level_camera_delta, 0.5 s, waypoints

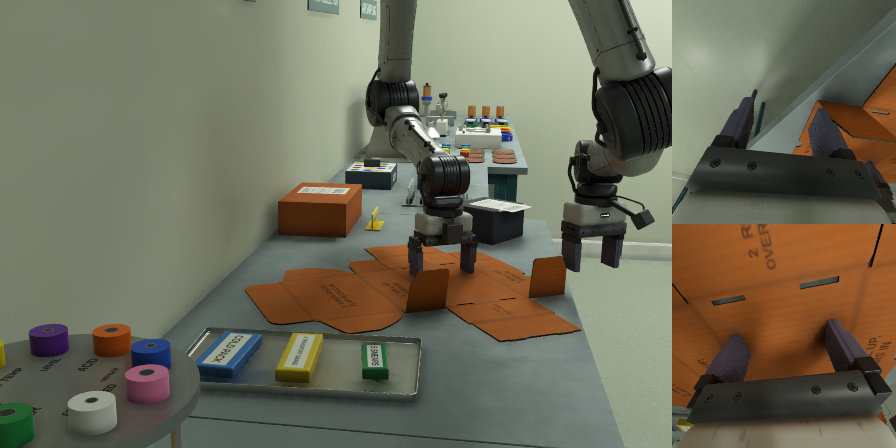R 197 418 1418, 0 100 0, 95 0 33, 94. L 441 377 1323, 0 100 0, -95 0 -32, 68. Base. Camera 432, 0 23 97, 100 0 0

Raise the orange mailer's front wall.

R500511500500500500501 L460472485500500500500
